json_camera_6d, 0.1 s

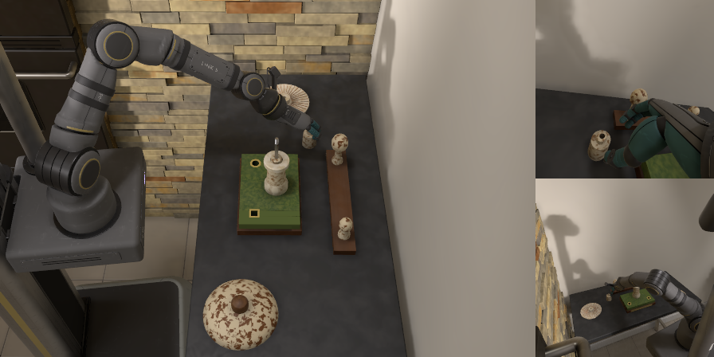R 94 -123 1438, 24 27 93, 83 44 -34, 47, tips 13 9 105, 20 69 106, 6 70 105. Base. Camera 1134, 0 -62 -79
{"arm": {"position": [0.094, -0.123, 1.438], "rotation": [0.502, -0.856, 0.122, 0.831, 0.438, -0.344], "gripper": 0.047, "thumb": [0.013, 0.009, 0.105], "index": [0.020, 0.069, 0.106], "middle": [0.006, 0.070, 0.105]}, "base": [0.000, 0.000, 0.000]}

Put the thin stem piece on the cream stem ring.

{"arm": {"position": [0.095, -0.121, 1.442], "rotation": [0.502, -0.857, 0.118, 0.830, 0.439, -0.343], "gripper": 0.048, "thumb": [0.013, 0.009, 0.105], "index": [0.020, 0.069, 0.106], "middle": [0.006, 0.070, 0.105]}, "base": [0.000, 0.000, 0.000]}
